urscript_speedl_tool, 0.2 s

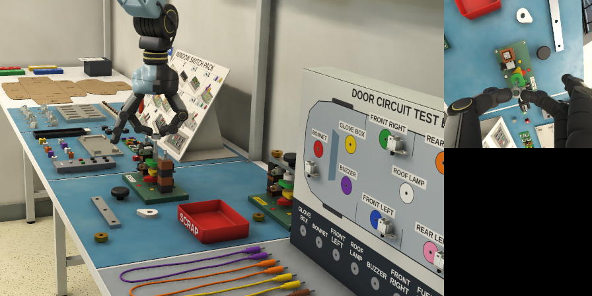R -150 420 1521, 0 100 -1, -100 0 -8, 14, tips 0 -23 159, 30 95 176, 0 14 160, -30 95 176. Base. Camera 564, 1 28 96, 100 -4 0

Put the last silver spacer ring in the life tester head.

speedl(in_tool([0.002, 0.001, 0.076, 0.16, 0.11, 0.00]), a=5)
rq_move(255)
set_thumb([0.000, 0.000, 0.000])
set_index([0.000, 0.000, 0.000])
set_middle([0.000, 0.000, 0.000])
set_ring([0.000, 0.000, 0.000])
set_base([0.000, 0.000, 0.00])
